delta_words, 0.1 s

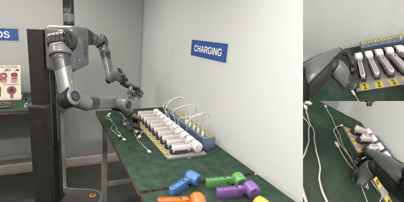R -95 628 1647, 0 100 0, 55 0 83, 0, tips 17 45 107, 25 60 109, 6 44 75, -13 41 67. L -85 488 1881, 22 91 -36, -84 -1 -54, 16, tips 17 -24 108, 26 -68 109, 6 -44 75, -13 -40 67. Base. Camera 627, 1 25 97, 100 -5 0

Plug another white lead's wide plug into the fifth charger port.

R down 3 near 2 tipaway 0t502509493i499488494m500500497r500500497 L right 0 open 1t500500500i500500499m500500500r500500500 B500500500
